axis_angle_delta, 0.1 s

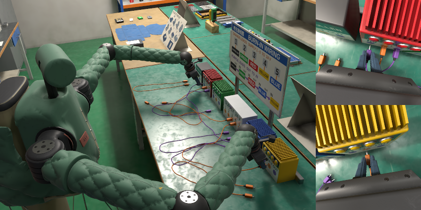R 916 -60 58, 43 10 -90, 22 -98 0, 13. L 731 744 59, 41 9 -91, 22 -98 0, 13. Camera 518 -1076 1024, -3 85 -52, 100 -1 -7

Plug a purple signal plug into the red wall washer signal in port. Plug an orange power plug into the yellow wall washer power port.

right position: 0.2 0.1 -0.9; rotation: 0.18 -0.82 0.55 0.1; gripper: 0.0
left position: 0.2 0.0 -0.8; rotation: 0.10 -0.88 -0.46 0.1; gripper: 0.0
